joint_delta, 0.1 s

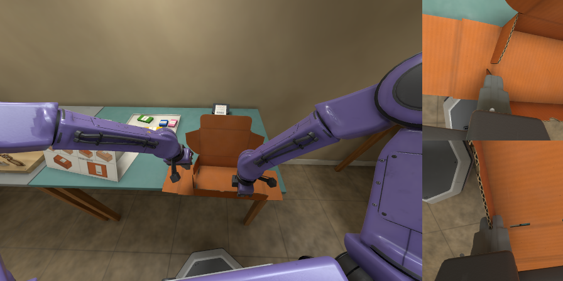R joints 145 14 21 132 -43 -34 -11, 358 -162 62, -2 0 -100, 98 -19 -2, 3. L joints 140 14 36 114 -44 -35 61, 475 50 127, 21 -22 -95, -20 -96 18, 0. Torso joints 681. Base. Camera 129 -11 638, 68 -8 -72, -12 -99 0

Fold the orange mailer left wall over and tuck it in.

R499522494504496504485497 L506745438568533498407501 B500500500
